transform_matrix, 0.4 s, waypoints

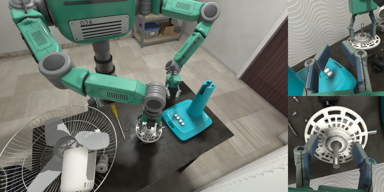R 601 24 92, -1 0 -100, 57 82 0, 64. L 532 190 153, 80 -59 -5, -60 -80 0, 25. Base. Camera 839 -173 649, -56 36 -75, 48 88 6
right matrix: -0.824 0.567 -0.005 0.601 0.567 0.824 0.004 0.024 0.007 0.000 -1.000 0.092; gripper: 0.064
left matrix: 0.045 -0.595 0.802 0.532 -0.031 -0.804 -0.594 0.190 0.998 0.002 -0.055 0.153; gripper: 0.025
base: 0.000 0.000 0.000

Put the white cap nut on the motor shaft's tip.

right matrix: -0.845 0.535 -0.003 0.600 0.535 0.845 -0.001 0.022 0.002 -0.003 -1.000 0.158
left matrix: 0.046 -0.595 0.802 0.532 -0.030 -0.804 -0.594 0.190 0.998 0.003 -0.055 0.153
